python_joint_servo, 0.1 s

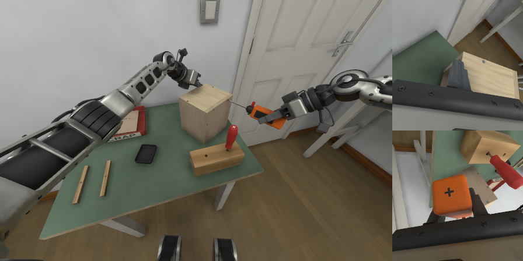R joints 105 65 -115 98 -50 47 149, 491 -222 168, 24 64 -73, -74 61 29, 42. L joints 70 7 -46 45 -111 57 -13, 701 15 180, 49 -58 -64, -62 -76 21, 0. Torso joints 361. Base. Head 3 46. Camera 121 4 476, 70 3 -72, 5 -100 0
right.servo_j([1.827, 1.133, -2.012, 1.710, -0.876, 0.820, 2.602])
right.gripper.move(0.042)
left.servo_j([1.229, 0.128, -0.808, 0.793, -1.944, 0.990, -0.224])
left.gripper.move(0.000)
torso.move(0.361)
base.move(0.000, 0.000, 0.000)
head.move(0.049, 0.798)

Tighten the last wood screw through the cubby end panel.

right.servo_j([1.815, 1.117, -1.998, 1.705, -0.851, 0.795, 2.597])
right.gripper.move(0.032)
left.servo_j([1.223, 0.109, -0.805, 0.805, -1.918, 1.001, -0.224])
